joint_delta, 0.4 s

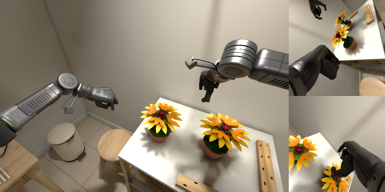R joints 125 76 -112 125 68 -85 74, 413 -360 1131, 0 0 -100, 90 -44 0, 40, tips 15 10 115, 15 85 117, 6 43 74, -10 40 66, -21 39 60. L joints 76 21 -76 63 116 -60 -78, 560 -7 1011, 20 -26 -95, 23 95 -21, 0, tips 21 -44 80, 18 -47 124, 6 -44 74, -10 -40 66, -22 -39 60. Torso joints 362. Base. Head -16 39. Camera 76 -26 1464, 74 -21 -64, -28 -96 0

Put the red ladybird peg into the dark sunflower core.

R501517502499503510472499t500500500i500500500m500500500r500500500l500500500 Lt500500500i500500500m500500500r500500500l500500500
